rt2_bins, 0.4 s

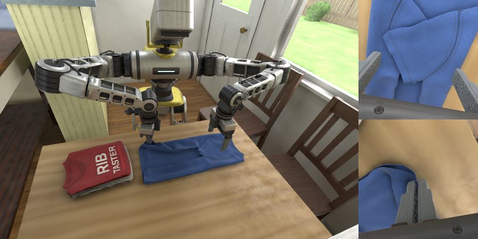R 298 -90 810, -6 1 -100, -96 28 6, 3. L 370 180 862, -1 0 -100, 99 13 -1, 100. Base. Camera 857 -126 1395, -74 21 -64, 20 98 9

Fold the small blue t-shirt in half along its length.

0 140 124 139 135 151 128 250 128 128 128 128 128 128 23 128 128 128
